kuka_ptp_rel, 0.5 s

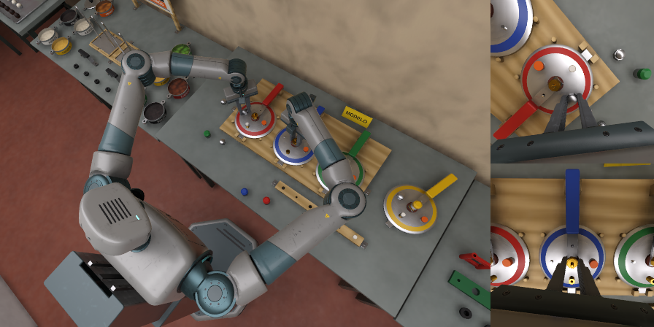R joints 88 22 -84 84 -93 95 -110, 671 -89 912, 0 0 -100, -14 -99 0, 26. L joints 104 30 -112 88 -77 76 110, 669 181 900, -1 0 -100, -83 56 1, 25. Torso joints 641. Base. Camera 216 -345 1961, 22 32 -92, 61 -78 -12

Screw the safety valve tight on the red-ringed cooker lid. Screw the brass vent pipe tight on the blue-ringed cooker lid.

R: PTP_REL {A1 -0.21, A2 -0.04, A3 0.37, A4 -0.01, A5 -0.26, A6 0.28, A7 23.42}
R: GRIP(0.0)
L: PTP_REL {A1 -1.00, A2 0.37, A3 1.73, A4 0.09, A5 -1.29, A6 1.29, A7 -22.22}
L: GRIP(0.0)
